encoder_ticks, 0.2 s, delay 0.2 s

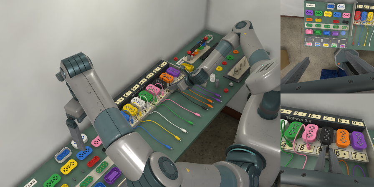R joints 95 65 -121 134 -156 71 -79, 588 -365 44, 70 -14 -70, -20 -98 0, 11. L joints 154 42 -127 79 -49 110 -151, 524 378 522, 0 0 -100, 0 -100 0, 128. Torso joints 620. Base. Camera 68 801 1264, 38 -60 -70, -88 -48 -7
3124,2784,670,3571,268,2859,1144,11,3796,2524,605,2943,1486,3298,328,128,620,0,0,2048

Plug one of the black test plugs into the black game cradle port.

3126,2784,670,3568,277,2854,1141,24,3797,2525,605,2944,1486,3298,328,128,620,0,0,2048
